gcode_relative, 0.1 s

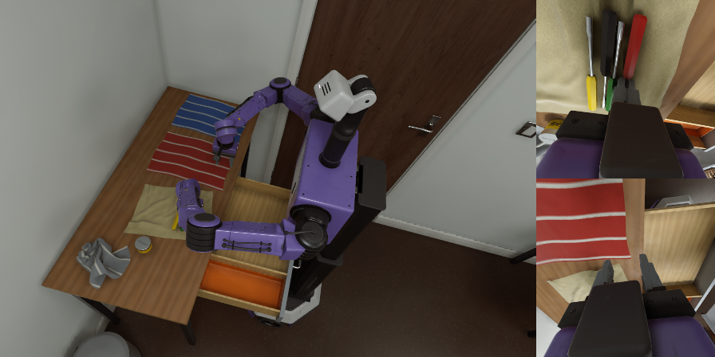R 422 -153 258, 0 -1 -100, -100 -8 0, 48. L 495 76 137, 0 0 -100, -100 -6 0, 5. Base. Camera 215 655 1365, 1 -58 -82, -97 -21 14

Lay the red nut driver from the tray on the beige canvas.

T2 G91 G1 X0.0 Y0.0 Z0.0 A0.0 B0.0 C0.0 S2.5
